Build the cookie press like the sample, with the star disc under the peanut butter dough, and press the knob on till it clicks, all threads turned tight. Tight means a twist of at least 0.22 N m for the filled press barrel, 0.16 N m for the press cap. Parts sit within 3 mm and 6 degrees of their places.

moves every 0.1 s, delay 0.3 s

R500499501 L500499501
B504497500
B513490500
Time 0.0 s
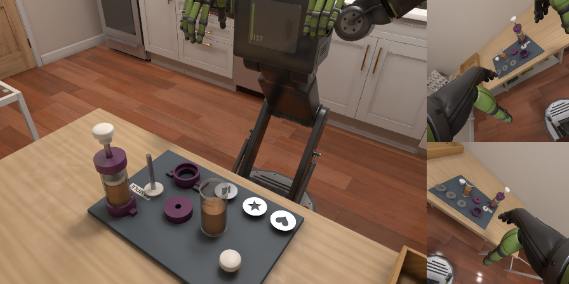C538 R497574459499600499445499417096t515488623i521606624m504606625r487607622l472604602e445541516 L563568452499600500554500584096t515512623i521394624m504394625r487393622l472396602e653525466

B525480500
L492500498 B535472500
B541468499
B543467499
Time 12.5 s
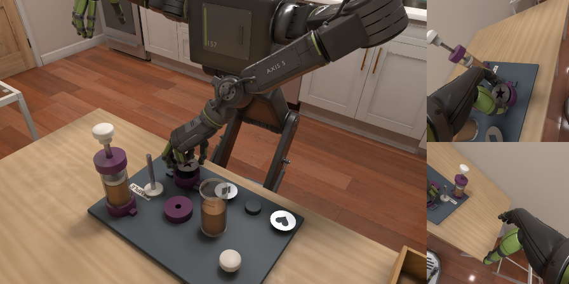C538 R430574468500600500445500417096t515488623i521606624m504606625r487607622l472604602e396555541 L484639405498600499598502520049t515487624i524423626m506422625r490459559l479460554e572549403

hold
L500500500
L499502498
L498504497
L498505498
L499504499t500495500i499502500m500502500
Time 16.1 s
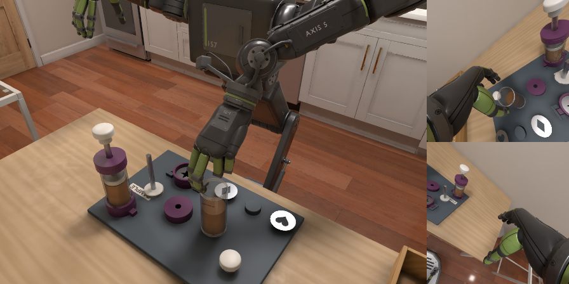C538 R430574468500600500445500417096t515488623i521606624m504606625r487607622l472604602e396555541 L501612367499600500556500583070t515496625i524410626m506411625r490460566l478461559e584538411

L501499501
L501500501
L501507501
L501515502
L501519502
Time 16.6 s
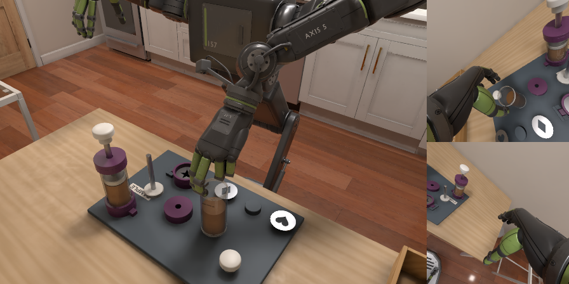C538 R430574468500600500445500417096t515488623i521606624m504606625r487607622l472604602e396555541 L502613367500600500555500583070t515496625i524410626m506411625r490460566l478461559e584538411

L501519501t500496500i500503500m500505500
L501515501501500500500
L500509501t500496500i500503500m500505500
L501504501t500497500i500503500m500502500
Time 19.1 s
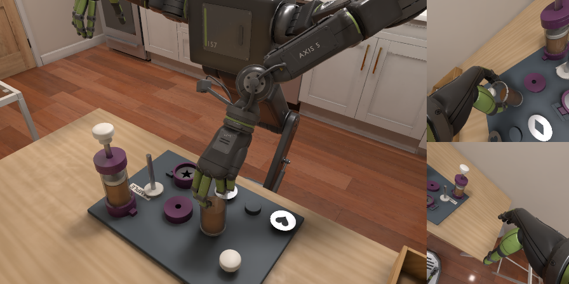C538 R430574468500600500445500417096t515488623i521606624m504606625r487607622l472604602e396555541 L502623367500600500555500583048t515484625i524422625m506421625r490460559l479460553e582541408

L482492544e488499498
L481497546r499499499l500499499e483498497
L481497545e480500495
L483497541e478498497
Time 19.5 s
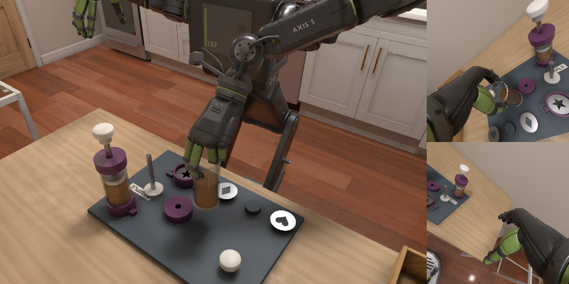C538 R430574468500600500445500417096t515488623i521606624m504606625r487607622l472604602e396555541 L497613378500600500555500583048t515484624i524422625m506421625r490459557l478459552e582538410

L486498536e477494501
L491500525500500500500e482495502
L495502515e488499500
L498504507e493503498
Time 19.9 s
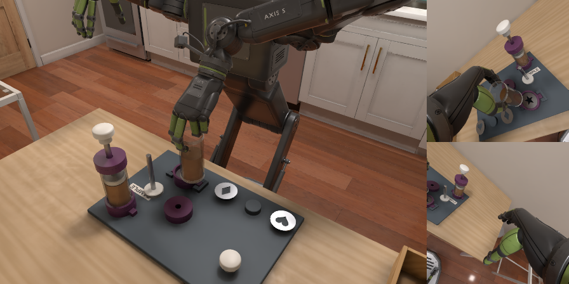C538 R430574468500600500445500417096t515488623i521606624m504606625r487607622l472604602e396555541 L488612397500600500555500583048t515484624i524422625m506421625r490458556l478458551e573537409

L500504503e496505497
L501502501e499503498
hold
hold
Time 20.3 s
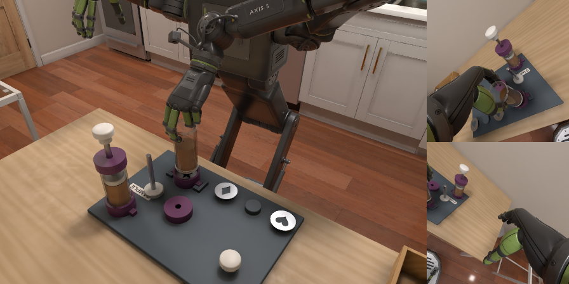C538 R430574468500600500445500417096t515488623i521606624m504606625r487607622l472604602e396555541 L484613405500600499555501584048t515484624i524422625m506421625r490458556l478458551e568536409

hold
L501500500
L500502500
L499504500e497506497
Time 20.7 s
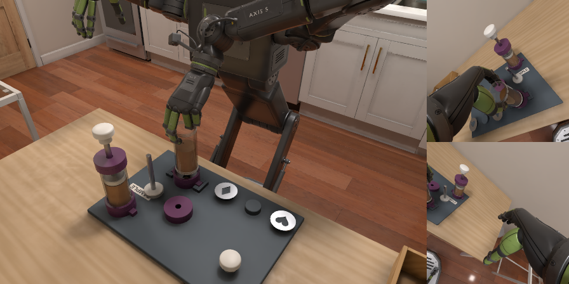C538 R430574468500600500445500417096t515488623i521606624m504606625r487607622l472604602e396555541 L484614405500600499555500583048t515484624i524422625m506421625r490458556l478458551e567537408

L500504500e498506496
L501503501e499504497
L501503501
L502504501
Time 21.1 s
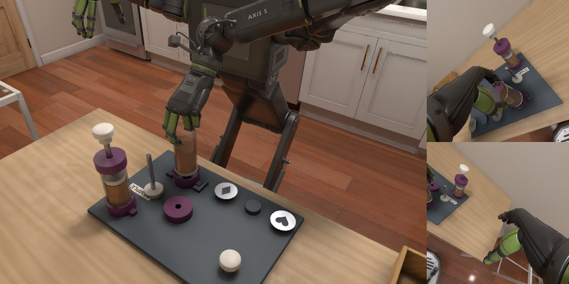C538 R430574468500600500445500417096t515488623i521606624m504606625r487607622l472604602e396555541 L484615405500600499555500583048t515484624i524422625m506421625r490458556l478458551e567538408

L502504501
L501502501
L501498501
hold
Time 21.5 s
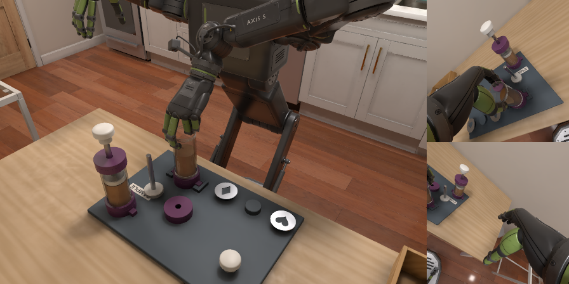C538 R430574468500600500445500417096t515488623i521606624m504606625r487607622l472604602e396555541 L484617404500600499555500583048t515484624i524422625m506421625r490458556l478458551e566539407

hold
Lt504464489r500499499
hold
hold
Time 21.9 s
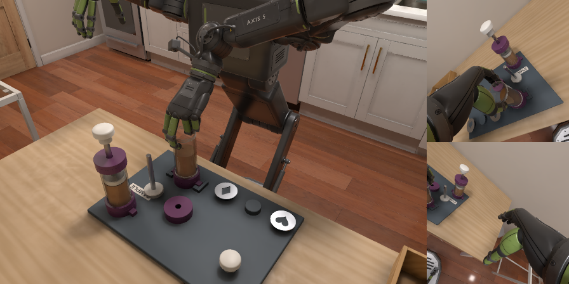C538 R430574468500600500445500417096t515488623i521606624m504606625r487607622l472604602e396555541 L483617404500600499555500583048t515484624i524422625m506421625r490458556l478458551e566539407

L501499500500503500500
L501499500500519500500t504465490i498518496m500518494
L502499501500536501500
L503499500500544501500t503466491i498518497m500517495
L502499499500545501500
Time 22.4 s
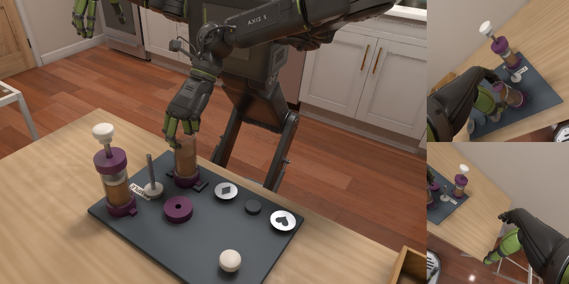C538 R430574468500600500445500417096t515488623i521606624m504606625r487607622l472604602e396555541 L483618404501600500560500580048t516484624i524422625m506422625r490457556l478458551e566539407

L500499499501542502500t501467491
L499499500503539502500
L500500499501542501500t501472493i498515497m500514496
L501500498497548501500t500488498i499506499m500506499
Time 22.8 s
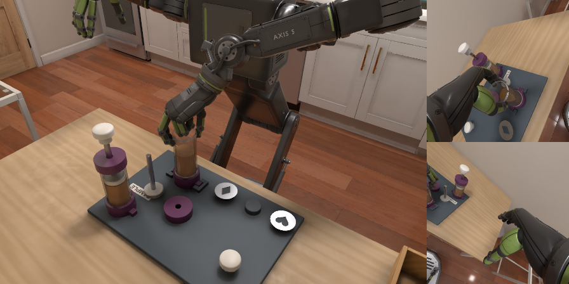C538 R430574468500600500445500417096t515488623i521606624m504606625r487607622l472604602e396555541 L484618404501600500596499528048t517484625i524422625m506422625r490457556l478458551e579544406

L501500498496551502500t500501500i500499500m500499500
L501500500498540501500t500503500i500497500m500497500
L501500501499520501500t499504500i500496500m500496500
Lt498511500i500490500m500490500r500501504l500501503
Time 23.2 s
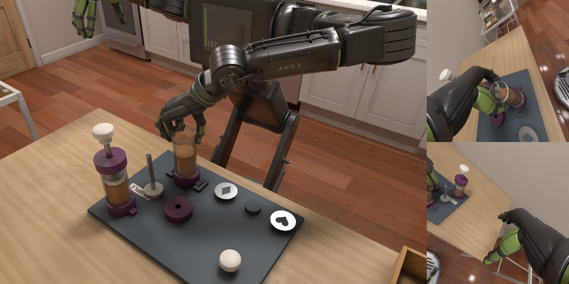C538 R430574468500600500445500417096t515488623i521606624m504606625r487607622l472604602e396555541 L484618404501600501592500462049t518485624i524421625m506421625r490457556l478458551e579558401

Lt498508500i499491500m500493500r500501503
Lt498503500i499497500m500498500r500502506l501502506
L501499501500491499500i499502500m500501500r500501504l501501503e502491503
L501500501500472499500i500503500
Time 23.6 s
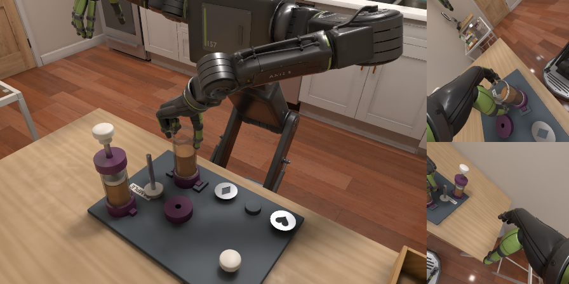C538 R430574468500600500445500417096t515488623i521606624m504606625r487607622l472604602e396555541 L484618404499600500579501438066t517493625i525412626m506413625r490458558l478459552e574557400

L502499502500461500500r500500502l500500502
L502498503501466501500r500500502
L502499502501474501500r500500502e497466516
L501500501500477500500r500500502l500500502
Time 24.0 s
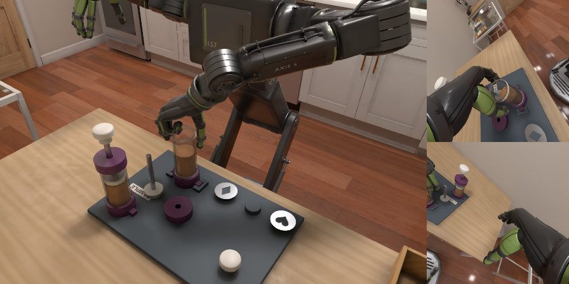C538 R430574468500600500445500417096t515488623i521606624m504606625r487607622l472604602e396555541 L484619403500600499593499462066t515494624i524413626m506413625r490459562l478460556e576553402

L500500501500478499500t500499500e483461521
L501500502500479499500l501500501e485473517
L502499502500479499500r500501501e493487509
L502499502501480500500e497497502
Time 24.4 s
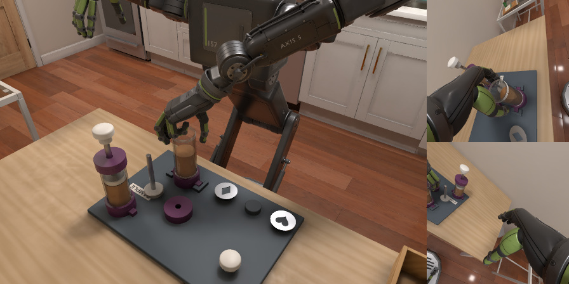C538 R430574468500600500445500417096t515488623i521606624m504606625r487607622l472604602e396555541 L484619404499600499600501502066t515494624i524413625m506413625r490459565l478461559e576537409

L501499501501480500500e498501499
L500499501500480500500e497504497
L500500501500480500500t500498500i500502500m500502500e497507494
L500499501500473500500t500495500i500505500m500505500e493512490
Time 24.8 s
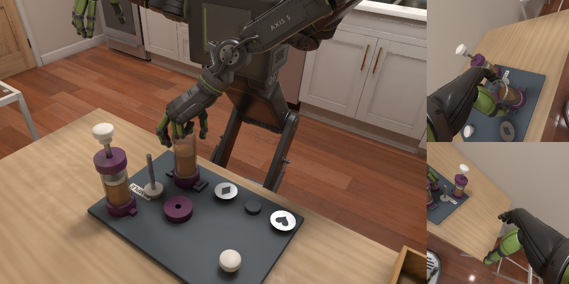C538 R430574468500600500445500417096t515488623i521606624m504606625r487607622l472604602e396555541 L484619404500600500595500533066t515493624i524413625m506413625r490460566l479460559e572530414

L500499501500463499500m500505500e486520485
L500499500500463500500t500496500i500505500m500505500e483525483
L500499500500479500500t500496500i500505500m500505500
L501499500t500496500i500505500m500505500e496505497
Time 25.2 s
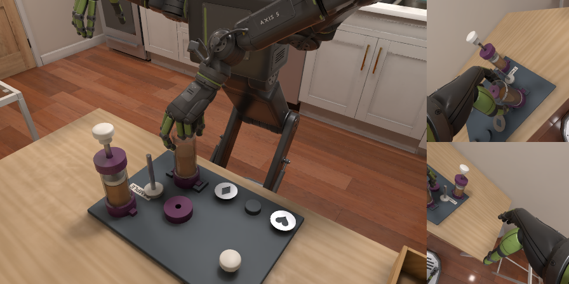C538 R430574468500600500445500417096t515488623i521606624m504606625r487607622l472604602e396555541 L484618404500600500575500566059t515490624i524416625m506416625r490460566l479460559e570533411

Lt500501500i500505500m500499500
Lt500496500i500502500m500502500
Lt501483498i499507499m500508498r500499498l500500498
L501499501500502500500t502471494i498513498m500514496r500500497
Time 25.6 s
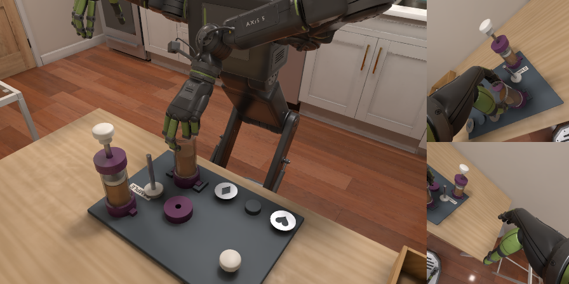C538 R430574468500600500445500417096t515488623i521606624m504606625r487607622l472604602e396555541 L483618404500600500555500584052t515487625i524421626m506420626r490460566l479460559e566540407

L501499501500518500500t502469492i498516497m500515495r500500497l501500497
L501499501500538501500t502468492i498518497m500517496r500500497e530505500
L503499501500542501500r500500497l501500498e525495506
L503499500500535501500r500500497l500500498e515493506
